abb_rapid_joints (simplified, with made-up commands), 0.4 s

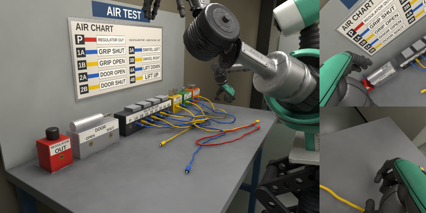R joints 101 62 -93 110 -102 115 18, 462 -342 76, 37 -14 -92, -78 -58 -22, 20, tips 16 23 106, 17 72 107, 6 44 74, -10 40 66, -22 39 60. L joints 133 46 -61 85 84 -115 37, 470 239 488, 0 0 -100, -100 0 0, 96, tips 15 12 123, 21 -106 124, 4 -106 125, -13 -107 122, -28 -104 102. Torso joints 198. Base. Camera 35 917 404, 54 -80 -27, -83 -56 0
T_ROB_R: MoveAbsJ [100.9,62.2,-93.5,110.4,-102.1,114.8,17.7], v10, fine, tool0;
T_ROB_R: g_MoveTo 19.9;
T_ROB_R: Set_thumb [16.4,22.7,106.4];
T_ROB_R: Set_index [16.9,71.6,107.3];
T_ROB_R: Set_middle [6.3,43.7,73.8];
T_ROB_R: Set_ring [-9.7,40.1,65.8];
T_ROB_R: Set_little [-21.6,39.1,59.7];
T_ROB_L: MoveAbsJ [132.6,45.7,-61.1,85.3,84.1,-115.0,37.4], v10, fine, tool0;
T_ROB_L: g_MoveTo 96.0;
T_ROB_L: Set_thumb [15.1,12.0,123.1];
T_ROB_L: Set_index [21.1,-105.7,124.2];
T_ROB_L: Set_middle [4.0,-106.2,125.3];
T_ROB_L: Set_ring [-12.6,-106.9,121.5];
T_ROB_L: Set_little [-28.1,-104.4,102.2];
Set_torso [197.7];
Set_base [0.0,0.0,0.0];

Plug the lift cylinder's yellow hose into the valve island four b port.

T_ROB_R: MoveAbsJ [110.7,60.2,-105.3,111.2,-86.6,115.4,39.1], v150, fine, tool0;
T_ROB_R: g_MoveTo 20.1;
T_ROB_R: Set_thumb [16.8,23.3,107.2];
T_ROB_R: Set_index [16.8,72.1,107.3];
T_ROB_R: Set_middle [6.3,43.7,73.9];
T_ROB_R: Set_ring [-9.7,40.2,65.8];
T_ROB_R: Set_little [-21.4,39.1,59.8];
T_ROB_L: MoveAbsJ [133.2,45.4,-61.0,84.7,84.1,-115.4,37.2], v20, fine, tool0;
Set_torso [194.1];
Set_base [0.1,0.0,0.0];
